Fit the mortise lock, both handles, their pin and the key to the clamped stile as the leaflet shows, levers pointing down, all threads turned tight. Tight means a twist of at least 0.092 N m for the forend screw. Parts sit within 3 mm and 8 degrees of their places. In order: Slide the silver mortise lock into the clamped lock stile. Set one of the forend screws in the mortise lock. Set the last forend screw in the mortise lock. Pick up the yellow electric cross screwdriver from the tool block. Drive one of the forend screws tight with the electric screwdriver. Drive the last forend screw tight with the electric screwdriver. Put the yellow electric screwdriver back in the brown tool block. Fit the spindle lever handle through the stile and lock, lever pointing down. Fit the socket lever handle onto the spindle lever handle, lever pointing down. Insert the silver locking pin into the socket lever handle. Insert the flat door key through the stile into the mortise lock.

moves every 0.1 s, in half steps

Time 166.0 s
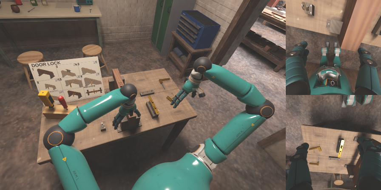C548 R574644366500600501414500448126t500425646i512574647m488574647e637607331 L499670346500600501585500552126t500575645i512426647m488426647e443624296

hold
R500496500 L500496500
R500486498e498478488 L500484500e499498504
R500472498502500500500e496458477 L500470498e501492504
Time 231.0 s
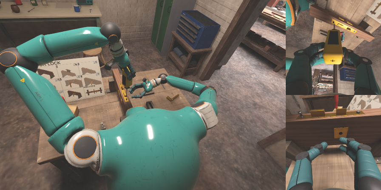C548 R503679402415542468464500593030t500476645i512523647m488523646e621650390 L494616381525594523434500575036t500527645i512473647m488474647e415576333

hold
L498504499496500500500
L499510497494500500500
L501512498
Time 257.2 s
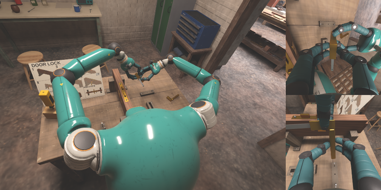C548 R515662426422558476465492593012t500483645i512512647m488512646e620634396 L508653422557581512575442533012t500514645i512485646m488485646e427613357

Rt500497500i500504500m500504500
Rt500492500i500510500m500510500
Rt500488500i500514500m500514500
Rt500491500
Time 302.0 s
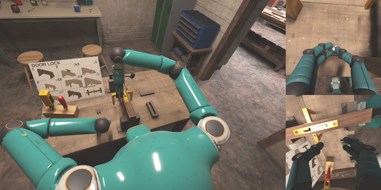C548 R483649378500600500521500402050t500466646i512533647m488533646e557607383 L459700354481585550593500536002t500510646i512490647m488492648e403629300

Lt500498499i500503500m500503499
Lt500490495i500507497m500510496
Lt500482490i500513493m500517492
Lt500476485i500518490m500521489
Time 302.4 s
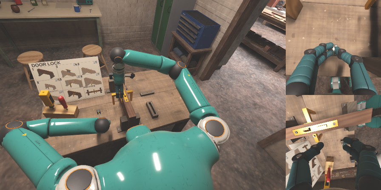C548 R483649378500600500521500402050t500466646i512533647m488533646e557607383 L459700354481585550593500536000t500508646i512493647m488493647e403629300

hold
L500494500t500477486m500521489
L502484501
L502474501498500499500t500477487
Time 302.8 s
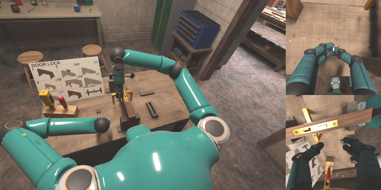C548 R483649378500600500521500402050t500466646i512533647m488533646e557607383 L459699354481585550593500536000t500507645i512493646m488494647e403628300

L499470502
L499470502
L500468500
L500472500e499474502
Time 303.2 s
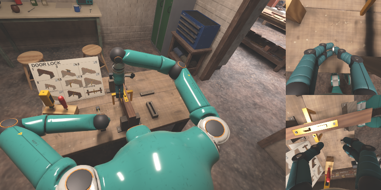C548 R483649378500600500521500402050t500466646i512533647m488533646e557607383 L459692354481585549593500536000t500507645i512493646m488494647e402624299

L500486500
hold
hold
R483502504500502500500 L500494509509500484500
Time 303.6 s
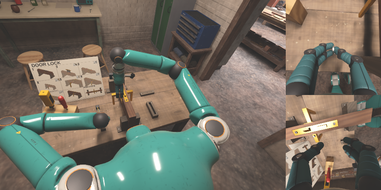C548 R483649378500600500521500402050t500466646i512533647m488533646e557607383 L459690354481585549593500536000t500507645i512493646m488494647e402621300

R464504506500504500500 L503486519516498468500
R447506507500506500500 L500482524521498457500
R440508508500506500500 L501480529524498451500
R448508508500506500500 L500480530525498448500
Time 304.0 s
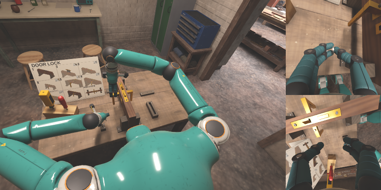C548 R473650379500600500518500402050t500466646i512533647m488533646e547607379 L460687360504579561588468535000t500507645i512493646m488494647e396623285

R464504508 L502482531523498447500
R481502505 L505484533523498447500e487522440
L507488534523500447500e492536448
L510492533523502447500e499564454
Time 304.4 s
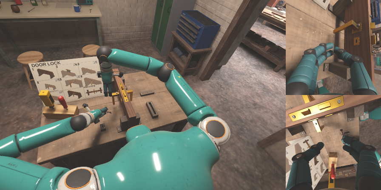C548 R468651380500600500516500401050t500466646i512533647m488533646e542607377 L462683366528563572571436528000t500507645i512493646m488494647e393628272

L510498533521502446500e508590458
L513496534521502446500e517600466
L513498534521502446500e523590482
L515504535520504445500
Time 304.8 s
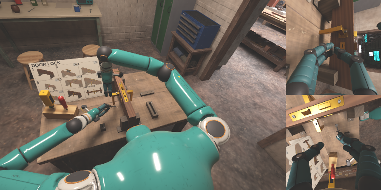C548 R468651380500600500516500401050t500466646i512533647m488533646e542607377 L465681373550536579541410515000t500507645i512493646m488494647e395646266

L514502537519504447500
L514502532516504453500e524548524
L512502523514504463500
L507500514509502480500
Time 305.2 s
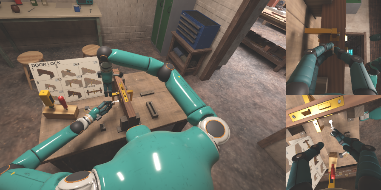C548 R468651380500600500516500401050t500466646i512533647m488533646e542607377 L468682380560505580506400502000t500507645i512493646m488494647e400657270

hold
hold
hold
R500500500 L504498502497500503500
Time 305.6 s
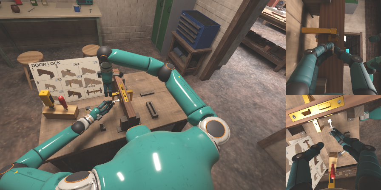C548 R468651380500600500516500401050t500466646i512533647m488533646e542607377 L469682381561500580500400500000t500507645i512493646m488494647e401658271

L509498504495500507500
L511498505494502508500
L509500504494502508500
L505498502
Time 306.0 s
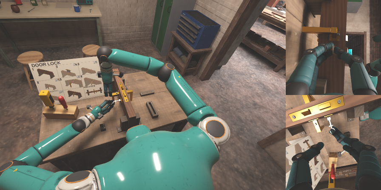C548 R468651380500600500516500401050t500466646i512533647m488533646e542607377 L470681382561506579505400504000t500507645i512493646m488494647e400656273

hold
L500500500499500502500
hold
L500500500
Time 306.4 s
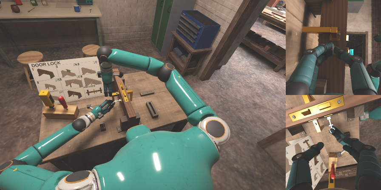C548 R468651380500600500516500401050t500466646i512533647m488533646e542607377 L471681382561508579507400504000t500507645i512493646m488494647e400655273

hold
L504500502
L507500503
L509500504
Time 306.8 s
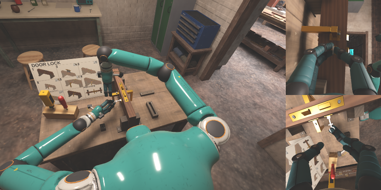C548 R468651380500600500516500401050t500466646i512533647m488533646e542607377 L472681383561508579507400504000t500507645i512493646m488494647e401656274

L509500504
L512500503
L514500504
L517500505
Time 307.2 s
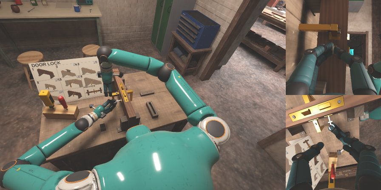C548 R468651380500600500516500401050t500466646i512533647m488533646e542607377 L475681384561508579507400504000t500507645i512493646m488494647e402658274

L518500508
L518500508
L516500507
L514500504
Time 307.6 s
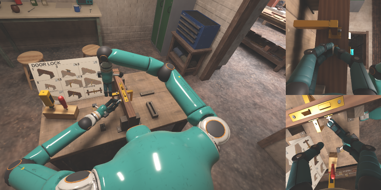C548 R468651380500600500516500401050t500466646i512533647m488533646e542607377 L478681385561508579507400504000t500507645i512493646m488494647e404661276

L512500503
L507500503
hold
hold
Lt500483491i500513494m500517492
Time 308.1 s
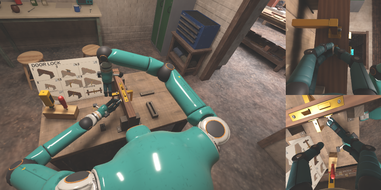C548 R468651380500600500516500401050t500466646i512533647m488533646e542607377 L479681385561508579507400504000t500507645i512493646m488494647e405662276

Lt500494497i500505498m500506497
Lt500501500i500499500m500499500
Lt500502500i500498500m500498500
Lt500503500i500497500m500497500
Lt500504500i500496500m500496500
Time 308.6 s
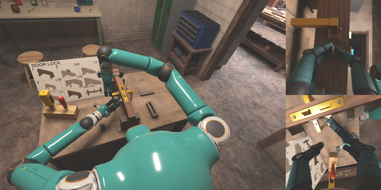C548 R468651380500600500516500401050t500466646i512533647m488533646e542607377 L480681386561508579507400504002t500510645i512490646m488491647e405662277

L500500500t500510500i500491500m500489499
Lt500508500m500491499
Lt500505500m500494500
Li500498500m500498500
